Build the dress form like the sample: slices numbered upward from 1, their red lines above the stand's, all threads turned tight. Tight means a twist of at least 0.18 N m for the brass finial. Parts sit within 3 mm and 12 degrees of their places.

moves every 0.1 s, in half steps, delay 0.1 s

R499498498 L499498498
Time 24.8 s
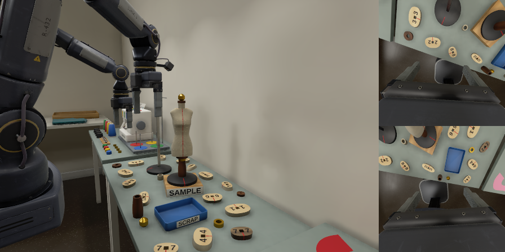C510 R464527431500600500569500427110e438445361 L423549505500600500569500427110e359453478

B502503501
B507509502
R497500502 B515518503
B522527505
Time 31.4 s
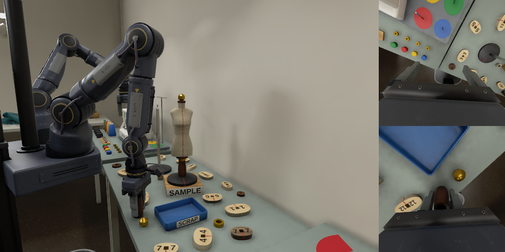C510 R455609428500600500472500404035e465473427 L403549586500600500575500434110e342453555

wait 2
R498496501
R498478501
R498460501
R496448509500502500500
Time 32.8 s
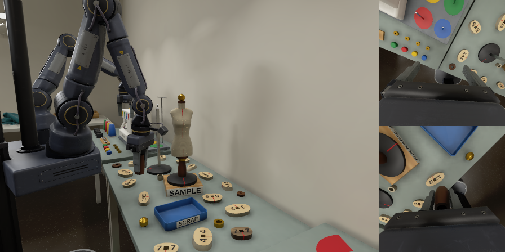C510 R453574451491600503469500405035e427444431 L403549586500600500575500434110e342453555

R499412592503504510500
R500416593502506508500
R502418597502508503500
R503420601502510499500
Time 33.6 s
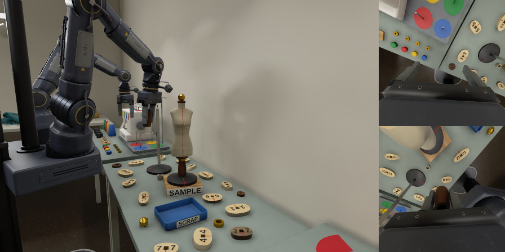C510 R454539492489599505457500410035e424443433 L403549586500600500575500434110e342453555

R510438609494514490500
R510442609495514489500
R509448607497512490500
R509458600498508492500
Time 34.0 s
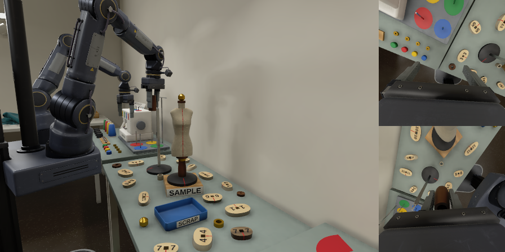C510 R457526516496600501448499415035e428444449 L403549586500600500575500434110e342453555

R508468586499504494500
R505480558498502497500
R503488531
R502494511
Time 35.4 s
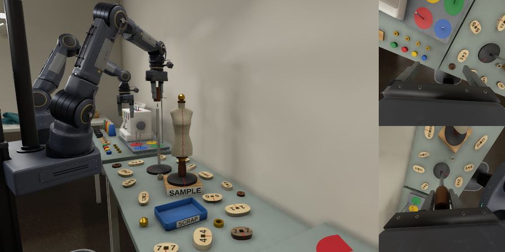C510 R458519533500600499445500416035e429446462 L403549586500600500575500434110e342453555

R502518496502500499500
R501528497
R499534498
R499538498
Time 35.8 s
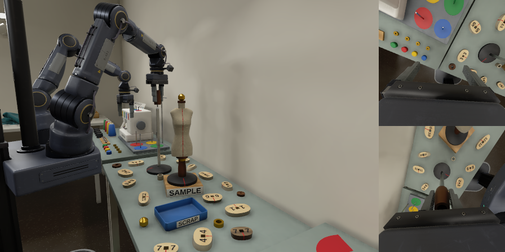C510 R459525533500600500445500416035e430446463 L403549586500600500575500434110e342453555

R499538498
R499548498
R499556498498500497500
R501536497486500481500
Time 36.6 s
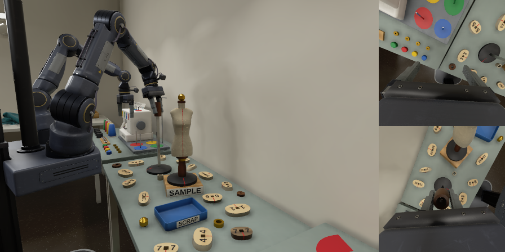C510 R460537532536590477445500416035e421449478 L403549586500600500575500434110e342453555

R504492495467500450500
R502504496481500472500
R500520496497500495500
R500544496
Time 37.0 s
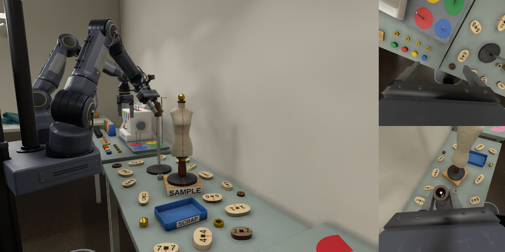C510 R460538532555576464445500416035e413452488 L403549586500600500575500434110e342453555

R501566497
R501588497
R501604497
R498612497
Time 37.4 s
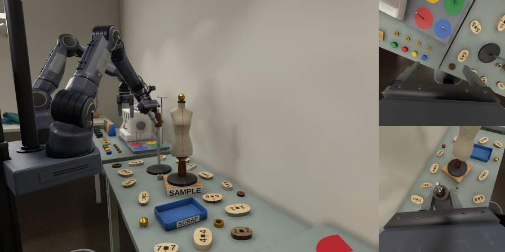C510 R461556532554576464445500416035e414458497 L403549586500600500575500434110e342453555

R498610497e512556558
R499608498
R499612498
R499608498
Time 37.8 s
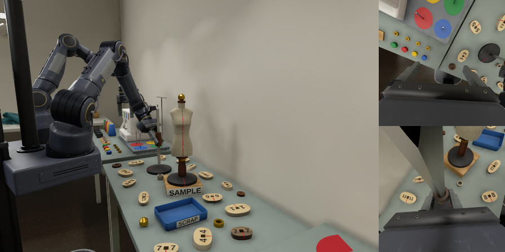C510 R460581532554576464445500416035e415472510 L403549586500600500575500434110e342453555

R499604498
R499588498
R499568498
R499540498
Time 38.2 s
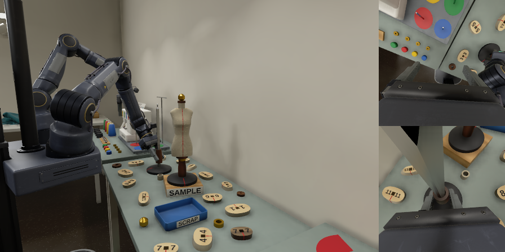C510 R460600532554576465445500416035e415486519 L403549586500600500575500434110e342453555

R499522498
hold
hold
hold
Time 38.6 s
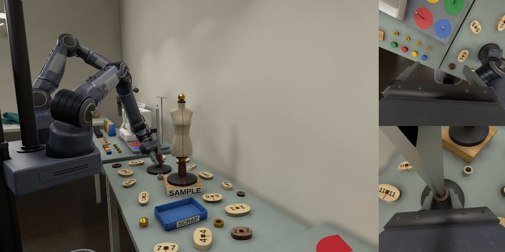C510 R460603532554576465445500416035e414489520 L403549586500600500575500434110e342453555

hold
hold
R500498500
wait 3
R499498498500500500517
R500498500
hold
hold
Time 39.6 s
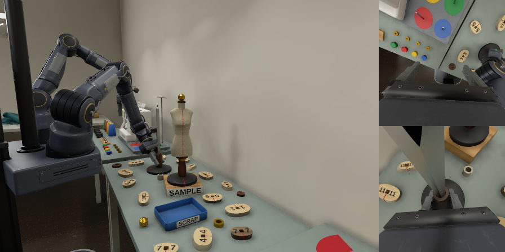C510 R461603532554576465445500416045e415489520 L403549586500600500575500434110e342453555

hold
R497496499
R485486507
R473476514
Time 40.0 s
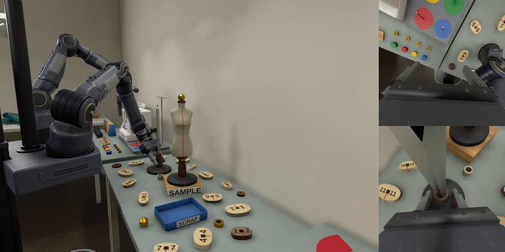C510 R459602533554576465445500416052e414488520 L403549586500600500575500434110e342453555

R465468519
R463466513501500502500e491476489
R466466479503498505500
R471470440506498510496
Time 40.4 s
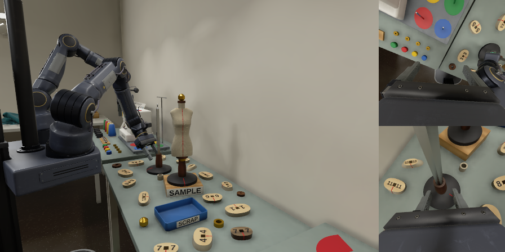C510 R452595534553578466446500416052e411481517 L403549586500600500575500434110e342453555

R476468410509496515500
R486468389511494519500
R495468377513492522500
R498470382515492524500e542424411
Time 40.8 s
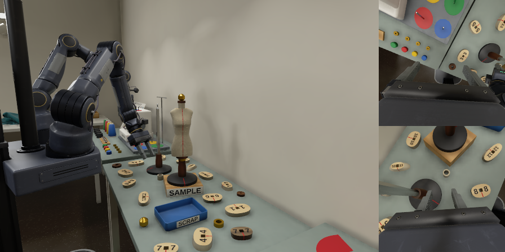C510 R448589513543587476450501413048e413464503 L403549586500600500575500434110e342453555

R507472384513492525500e555434401
R514474384512490528500
R519478385512490528500
R527480390511492526500
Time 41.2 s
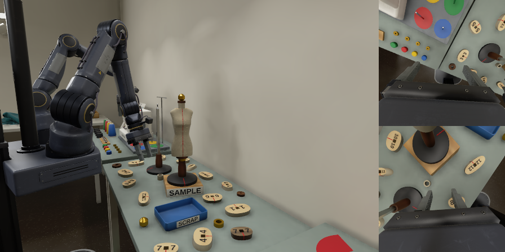C510 R451583488526596488457500410048e426451479 L403549586500600500575500434110e342453555

R532482399512494523500
R535486411510496520500
R537488419506496517500
R539490422505496516500
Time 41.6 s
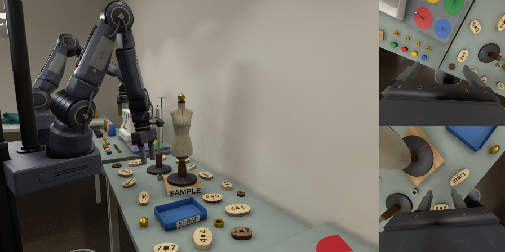C510 R459580469511599496460500408048e438448448 L403549586500600500575500434110e342453555

R543492425505494516500
R553492421507494515500
R563494415506494513500
R572498410505492511500
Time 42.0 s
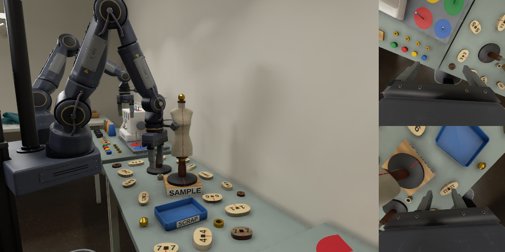C510 R471578452500600500464500407048e440450433 L403549586500600500575500434110e342453555

R580504412501492506500
R587508412500492500500
R593512418499494498500
R596516423498494497500
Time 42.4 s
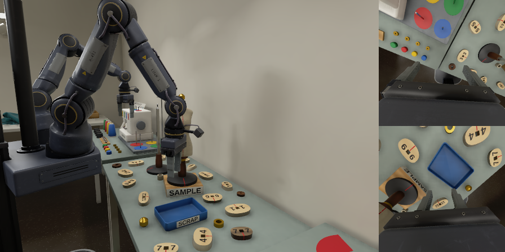C510 R490580434498600501468501405048e448456428 L403549586500600500575500434110e342453555

R599524428498494497500
R597532436498494497500e559562474
R595546445498494497500
R589560451498494497500
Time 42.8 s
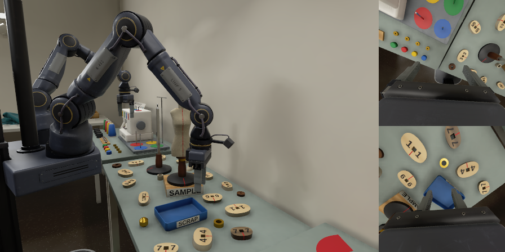C510 R512587420499600500473500404048e461470423 L403549586500600500575500434110e342453555

R566570467499494498500
R539570483501494497500
R517554494
R504536500
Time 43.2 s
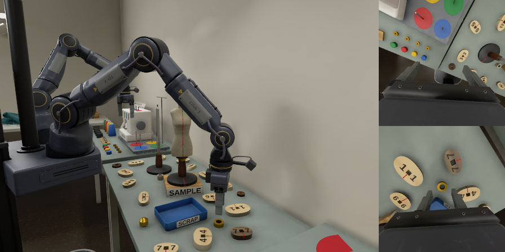C510 R522602415500600501476501403048e470485420 L404549586500600500575500434110e342453555

R498516501
R496504500
hold
hold
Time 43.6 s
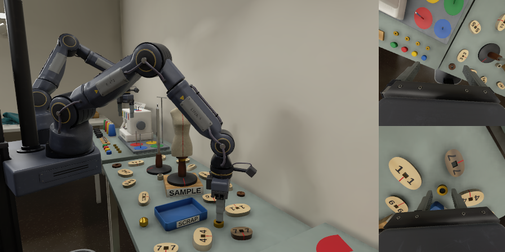C510 R522604415500600500476500403048e471486420 L403549586500600500575500434110e342453555

hold
hold
hold
R497498502
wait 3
R497510499 L495512489502508499500
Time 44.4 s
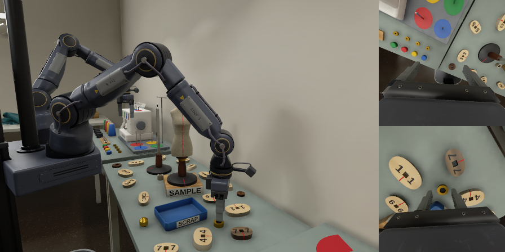C510 R522604415500600500476500403048e471486420 L403549586500600500575500434110e342453555

R495524499498500501500 L494530475502520496500
R495532499 L493552457505536492500
R497528499500500500481 L490568445507550489460
R499520498 L490574438508562486460
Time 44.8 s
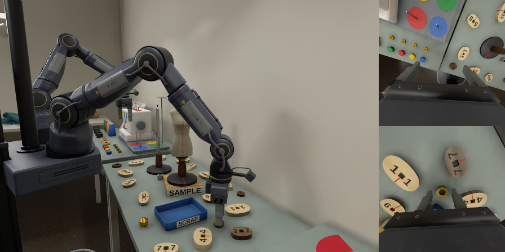C510 R521610415499600500476500403048e473490420 L403558580504600502560500420110e342453555

R499510498 L492574437507568484460
R498502501 L490574438506570482500
L492572440503570482500
L493572439500572481470
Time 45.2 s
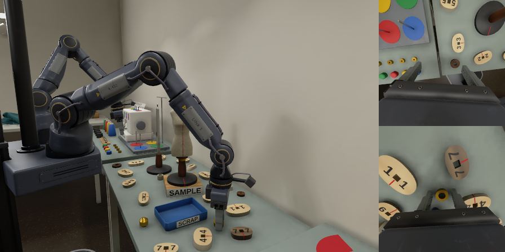C510 R522612415500600500476500403048e474492420 L401574566517599502513500401089e343456559

L494572440499570482500
L492580437497568483500
R497496499 L492578440495560484500
R497480499 L493570453495546489500
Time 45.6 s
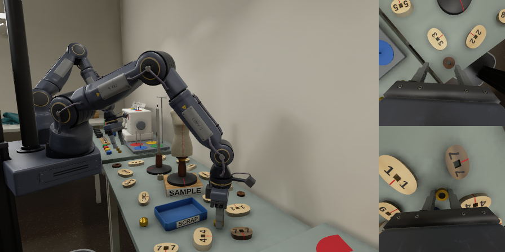C510 R522612415500600500476500403031e474492420 L401591553527596489463500407066e350467569

R496458500 L493558469496532493500
R492434502499502498500 L496542486498516497500
R483420506500504500500 L496530498
R465408512500504500500 L497514502
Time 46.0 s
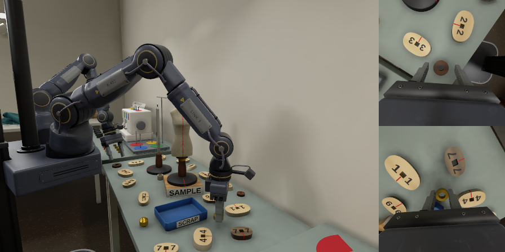C510 R521602415500600500475500403031e469481421 L400602547529594481445500417066e357475573

R447402520500506500500 L497504499
R432398530501508502500 L498500501500500500500
R426408536501508502500
R423412542501508502500 L498498501
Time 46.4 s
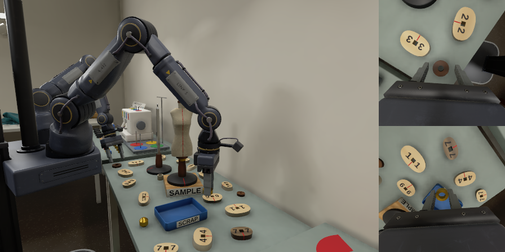C510 R509581420500600500471500404031e454462425 L400604547528594481445500417066e358476573

R423418547499508503500
R422420552499510503500
R420422558502510503500
R423426566502510503500
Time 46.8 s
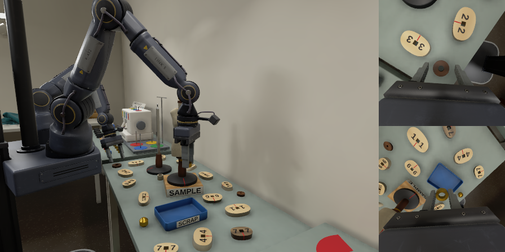C510 R492564431499600500464500407031e435449427 L400604547528594481445500417066e358476573

R428430570501510502500
R431432575501510502500
R432436581501510502500
R435438589499510503500
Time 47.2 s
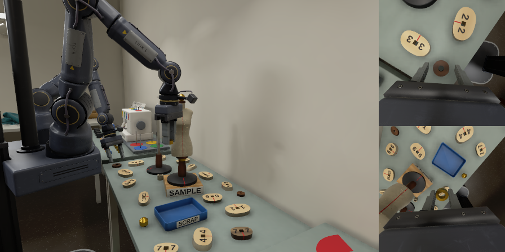C510 R477549446498600501457500410031e417443424 L400604547528594481445500417066e358476573

R439442593498510501500
R448444599500510500500
R453448603502510499500
R458454608500508500500
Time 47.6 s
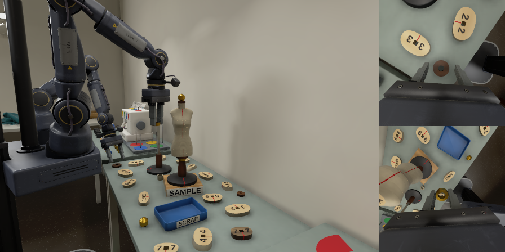C510 R465537466499600500450500413031e412443422 L400604547528594481445500417066e358476573

R463458609500508500500
R471462614
R478466614502506499500
R484470617
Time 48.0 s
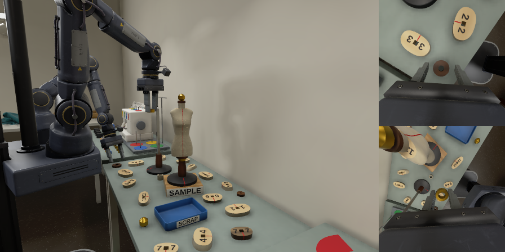C510 R458529490499600500446499416031e423444427 L400604547528594481445500417066e358476573

R489474621500502500500e585520568
R498478620
R506484618
R509488607
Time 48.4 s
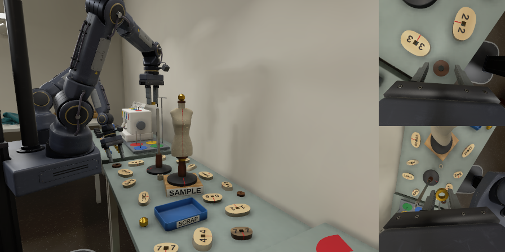C510 R456523516499600499445499417031e440449444 L400604547528594481445500417066e358476573

R510492585501500497500
R508496560
R506498534
R503498512
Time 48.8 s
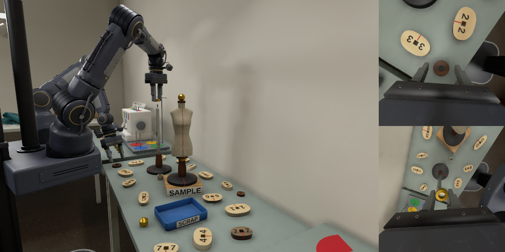C510 R458522533500600499445499417031e445453457 L400604547528594481445500417066e358476573

hold
hold
hold
hold
hold
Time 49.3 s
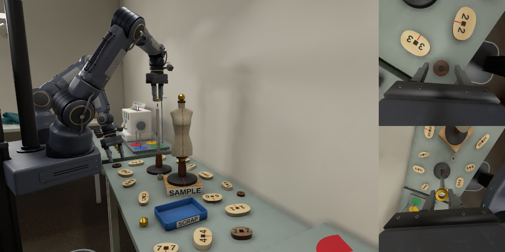C510 R459522534500600500445500417031e445454457 L400604547528594481445500417066e358476573

R500500496 L498498497
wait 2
L499500498
hold
L499502498
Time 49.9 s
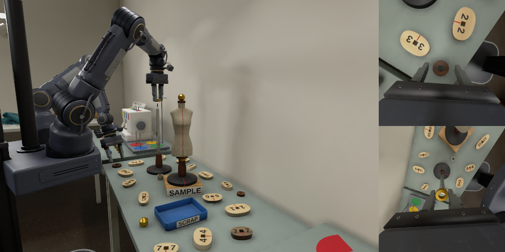C510 R459523533500600500445500417031e445453457 L400604547528594481445500417066e358476573

R499506498 L500512500
R499516498 L498524501
R499528498 L498530501
R497534499 L497530499
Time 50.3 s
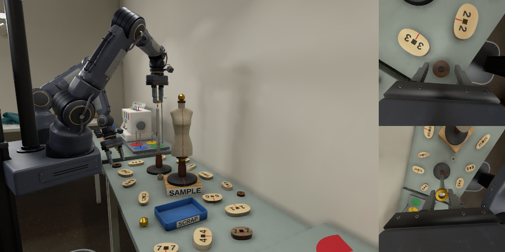C510 R459526533500600500445500417031e446454457 L400608547528594481445500417066e362479573

R496538498 L499522498
R496536498e515512505 L499512498500500500481
R499532498
R499524498498500497500
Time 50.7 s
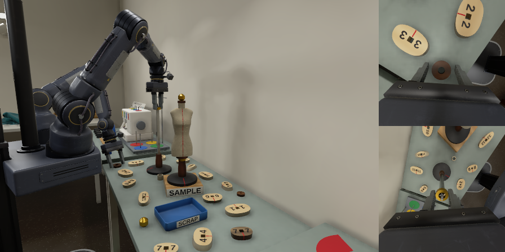C510 R459534533500600500445500417031e448456458 L400612547528594481445500417066e365481572

R499512498485500479500
R499502498471500457500
R500496500461500439500
R501494497455500434500
